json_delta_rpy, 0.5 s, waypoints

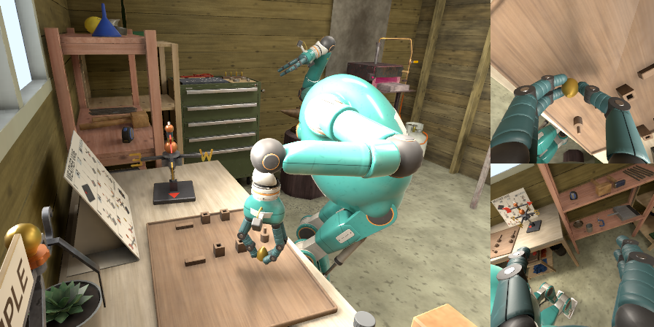R 285 -294 361, 70 51 -50, 48 -85 -21, 126, tips 0 -75 146, 12 74 147, -12 74 147. L 153 661 59, 2 2 -100, 100 -2 2, 15, tips 0 15 145, 12 -16 146, -12 -18 146. Base. Camera 20 1261 525, 26 -89 -37, -96 -29 2

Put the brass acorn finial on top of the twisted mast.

{"right": {"position": {"x": -0.1, "y": -0.2, "z": 0.0}}, "left": {"position": {"x": 79.2, "y": -57.7, "z": 94.3}, "rotation": {"roll": 5.1, "pitch": -17.2, "yaw": 24.1}, "grip": 0.00, "thumb": {"thumb_x": 0.0, "thumb_y": -19.9, "thumb_z": -9.9}, "index": {"index_x": 0.0, "index_y": 16.0, "index_z": -6.6}, "middle": {"middle_x": 0.0, "middle_y": 17.0, "middle_z": -6.0}}, "base": {"forward": -0.1, "left": -0.3, "turn_left": 0.0}}
